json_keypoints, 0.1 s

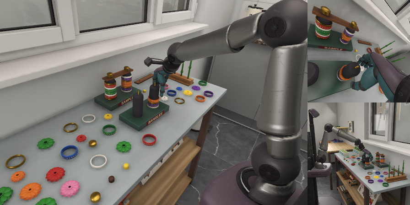R 586 26 110, 0 -1 -100, 97 -26 0, 64, tips 15 7 125, 21 86 126, 4 86 126, -12 87 122, -28 89 109. Base. Camera -56 505 536, 69 -49 -53, -54 -84 8
{"arm": {"points": [586.8, 26.4, 230.4, 545.6, 36.8, 110.5, 626.8, 14.7, 110.2], "thumb": [15.0, 7.2, 124.6], "index": [21.3, 86.2, 125.5], "middle": [3.6, 86.3, 125.8], "ring": [-12.1, 87.2, 122.0], "little": [-27.8, 88.9, 109.4]}, "base": [0.0, 0.0, 0.000]}

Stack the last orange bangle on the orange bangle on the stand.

{"arm": {"points": [582.0, -33.5, 219.6, 540.5, -23.0, 99.7, 622.2, -45.2, 99.4], "thumb": [15.2, 6.7, 124.6], "index": [21.2, 86.4, 125.5], "middle": [3.6, 86.5, 125.8], "ring": [-12.1, 87.4, 122.0], "little": [-27.8, 88.8, 109.4]}, "base": [0.0, -0.1, 0.000]}
